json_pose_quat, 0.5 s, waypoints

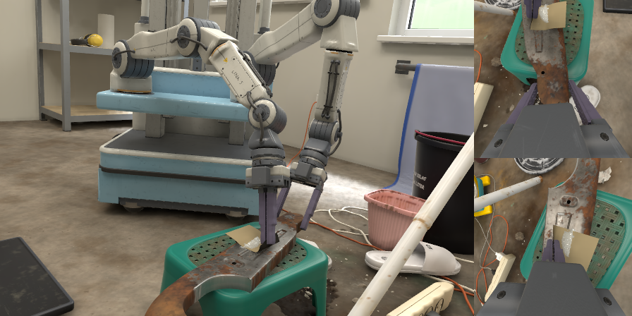R 805 223 187, 43 7 -90, -45 -85 -28, 2. L 645 289 162, 48 -32 -82, -55 -84 1, 63. Camera 1496 141 512, -97 1 -24, -1 100 9
{"right": {"position": [0.805, 0.223, 0.187], "rotation": [0.093, -0.940, 0.258, -0.203], "gripper": 0.002}, "left": {"position": [0.645, 0.289, 0.162], "rotation": [0.089, 0.914, -0.270, 0.289], "gripper": 0.063}}

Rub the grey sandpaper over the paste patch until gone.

{"right": {"position": [0.819, 0.207, 0.186], "rotation": [0.088, -0.941, 0.258, -0.202], "gripper": 0.004}, "left": {"position": [0.646, 0.289, 0.161], "rotation": [0.088, 0.915, -0.269, 0.289], "gripper": 0.060}}
